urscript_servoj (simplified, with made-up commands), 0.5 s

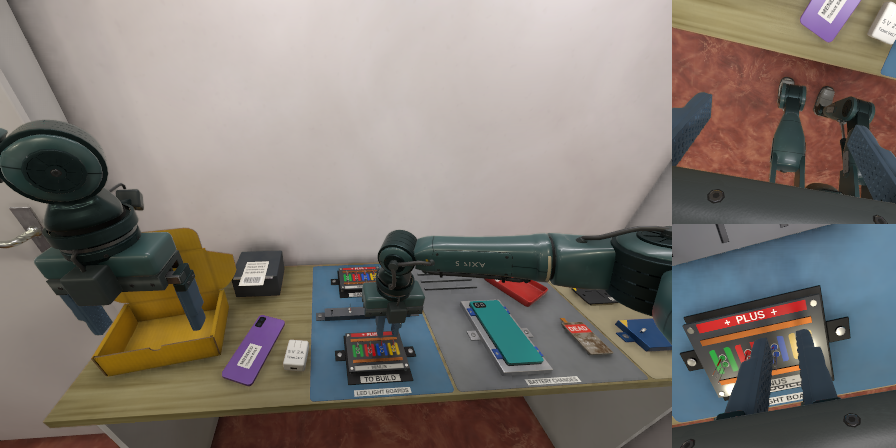R joints 87 33 -103 95 -94 76 -117, 469 -134 55, 0 -1 -100, 0 -100 1, 21. L joints -28 134 39 124 123 -71 54, 352 222 258, 0 0 -100, 0 -100 0, 110. Torso joints 388. Base. Camera 118 -5 537, 85 -5 -52, -6 -100 0
right: servoj([1.5107, 0.5756, -1.8016, 1.6559, -1.6474, 1.3196, -2.0481])
right: rq_move(206)
left: servoj([-0.4869, 2.3346, 0.6726, 2.1711, 2.1542, -1.2456, 0.9373])
left: rq_move(0)
set_torso([0.388])
set_base([0.000, 0.000, 0.0000])

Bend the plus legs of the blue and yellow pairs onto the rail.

right: servoj([1.4682, 0.5383, -1.8105, 1.5626, -1.6624, 1.2867, -2.0949])
set_base([0.000, 0.000, -0.0001])
